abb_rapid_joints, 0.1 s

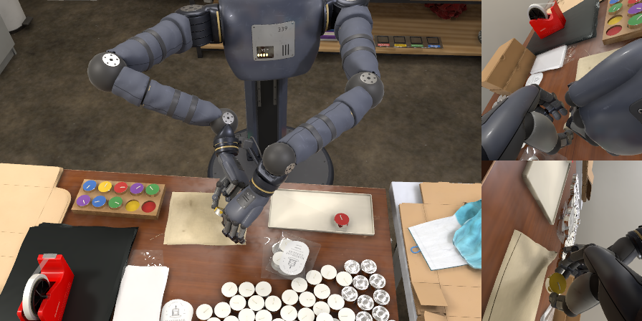R joints 106 42 -125 124 18 -69 45, 570 -195 56, 58 -55 -60, 69 72 1, 31, tips 15 23 124, 24 69 126, 6 68 125, -10 43 56, -22 42 51. L joints 86 -3 -85 52 89 -55 -9, 626 -155 54, -1 1 -100, -47 88 1, 26, tips 15 -26 124, 21 -67 126, 4 -68 126, -13 -68 121, -28 -70 109. Torso joints 517. Base. Camera 1263 -165 1032, -66 2 -76, 10 99 -5
T_ROB_R: MoveAbsJ [105.6,42.2,-125.4,123.9,17.7,-69.2,45.0], vmax, fine, tool0;
T_ROB_R: g_MoveTo 31.0;
T_ROB_R: Set_thumb [15.2,22.7,124.2];
T_ROB_R: Set_index [23.7,69.1,125.7];
T_ROB_R: Set_middle [6.4,68.2,124.9];
T_ROB_R: Set_ring [-10.3,42.9,56.2];
T_ROB_R: Set_little [-21.9,41.5,50.9];
T_ROB_L: MoveAbsJ [85.7,-3.2,-85.2,52.0,89.0,-55.2,-8.8], vmax, fine, tool0;
T_ROB_L: g_MoveTo 26.1;
T_ROB_L: Set_thumb [15.0,-26.4,124.0];
T_ROB_L: Set_index [20.7,-67.3,125.7];
T_ROB_L: Set_middle [3.9,-67.7,125.8];
T_ROB_L: Set_ring [-12.6,-67.9,121.5];
T_ROB_L: Set_little [-27.7,-69.9,109.0];
Set_torso [517.3];
Set_base [0.0,0.0,0.0];

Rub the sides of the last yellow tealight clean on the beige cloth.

T_ROB_R: MoveAbsJ [101.4,45.6,-124.4,124.7,10.2,-71.0,41.3], vmax, fine, tool0;
T_ROB_R: g_MoveTo 16.4;
T_ROB_R: Set_thumb [16.2,29.0,123.1];
T_ROB_R: Set_index [23.7,64.1,124.7];
T_ROB_R: Set_middle [6.4,67.1,124.8];
T_ROB_R: Set_ring [-10.4,43.2,56.1];
T_ROB_R: Set_little [-21.2,40.7,51.6];
T_ROB_L: MoveAbsJ [82.8,-5.2,-86.4,49.5,87.6,-52.2,-9.6], vmax, fine, tool0;
T_ROB_L: g_MoveTo 26.3;
T_ROB_L: Set_thumb [15.1,-26.0,124.1];
T_ROB_L: Set_index [20.8,-67.4,124.9];
T_ROB_L: Set_middle [3.9,-67.5,126.0];
T_ROB_L: Set_little [-27.7,-69.8,108.9];
Set_torso [518.9];
Set_base [-0.1,0.0,0.0];
